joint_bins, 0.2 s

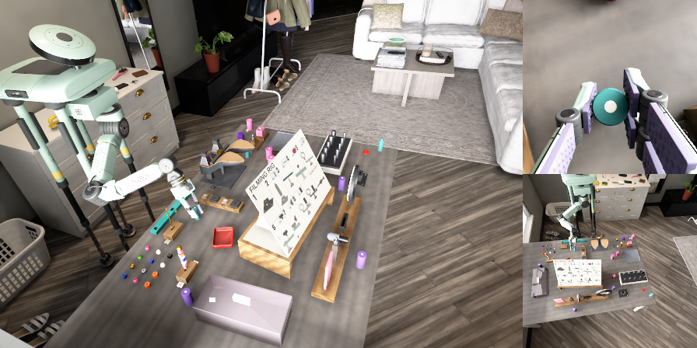R joints 81 66 -76 114 -134 90 48, 750 -262 42, 49 -25 -84, -45 -89 0, 23. Torso joints 612. Base. Camera 1366 -1169 1063, -25 74 -62, 96 27 -6

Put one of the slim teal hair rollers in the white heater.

125 134 136 129 136 134 129 32 128 128 128 128
